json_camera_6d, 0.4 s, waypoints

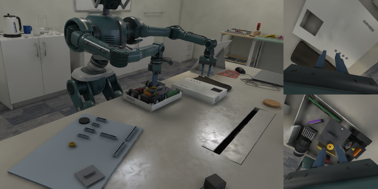R 75 -69 1368, -7 92 39, 9 40 -91, 33. L 433 -138 1567, -7 92 39, -95 -18 25, 30. Base. Camera 578, 7 -92 -40
{"right": {"position": [0.075, -0.069, 1.368], "rotation": [0.993, 0.028, 0.113, 0.093, 0.399, -0.912], "gripper": 0.033}, "left": {"position": [0.433, -0.138, 1.567], "rotation": [-0.300, 0.356, -0.885, -0.951, -0.182, 0.249], "gripper": 0.030}, "base": [0.000, 0.000, 0.000]}

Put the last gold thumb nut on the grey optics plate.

{"right": {"position": [0.072, -0.008, 1.220], "rotation": [0.997, 0.057, 0.046, 0.019, 0.396, -0.918], "gripper": 0.038}, "left": {"position": [0.433, -0.138, 1.567], "rotation": [-0.300, 0.356, -0.885, -0.951, -0.182, 0.249], "gripper": 0.030}, "base": [0.000, 0.000, 0.000]}
